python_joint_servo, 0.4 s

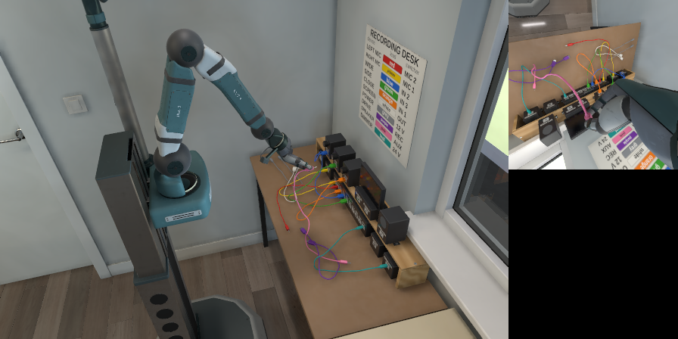R joints -7 12 141 -11 -109, 502 20 398, 71 -48 -51, 7 77 -63, 0, tips 10 36 124, 16 56 126, 6 46 62. Torso joints 802. Base. Camera 164 -1003 1219, 12 79 -60, 97 -21 -9
arm.servo_j([-0.128, 0.208, 2.467, -0.197, -1.898])
arm.gripper.move(0.000)
arm.move_thumb(0.010, 0.036, 0.124)
arm.move_index(0.016, 0.056, 0.126)
arm.move_middle(0.006, 0.046, 0.062)
torso.move(0.802)
base.move(0.000, 0.000, 0.000)

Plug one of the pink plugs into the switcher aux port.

arm.servo_j([-0.124, 0.115, 2.425, -0.027, -1.948])
arm.move_thumb(0.014, 0.047, 0.121)
arm.move_index(0.018, 0.043, 0.121)
arm.move_middle(0.006, 0.045, 0.063)
